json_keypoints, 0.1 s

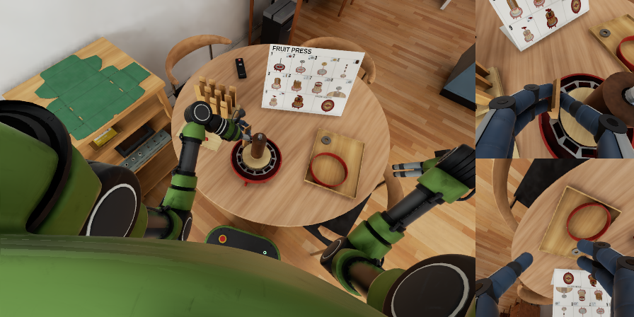R 491 -440 1000, 30 12 -95, -38 93 0, 55, tips 0 -36 145, 12 36 147, -12 35 147. L 533 114 929, 60 -36 -71, -58 -81 -8, 5, tips 0 11 144, 12 -8 145, -12 -13 146. Base. Camera 91 17 1619, 41 12 -90, 29 -96 0
{"right": {"points": [455.4, -454.4, 1113.4, 505.5, -474.2, 999.8, 477.3, -405.0, 999.9], "thumb": [0.0, -36.2, 145.1], "index": [11.5, 35.8, 146.9], "middle": [-11.5, 35.4, 146.8]}, "left": {"points": [460.6, 157.9, 1014.1, 525.8, 104.2, 927.9, 540.1, 124.3, 929.9], "thumb": [0.0, 11.4, 143.7], "index": [11.5, -8.2, 145.2], "middle": [-11.5, -12.6, 146.5]}, "base": [0.0, 0.0, 0.000]}

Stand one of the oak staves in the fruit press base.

{"right": {"points": [455.4, -454.3, 1113.4, 505.5, -474.1, 999.8, 477.3, -404.8, 1000.0], "thumb": [0.0, -36.9, 145.1], "index": [11.5, 35.7, 147.0], "middle": [-11.5, 35.3, 146.9]}, "left": {"points": [460.3, 158.1, 1007.5, 526.8, 106.5, 921.5, 538.4, 122.7, 923.0], "thumb": [0.0, -10.7, 132.7], "index": [11.5, 7.8, 137.2], "middle": [-11.5, 12.3, 133.5]}, "base": [-0.2, -0.1, 0.000]}
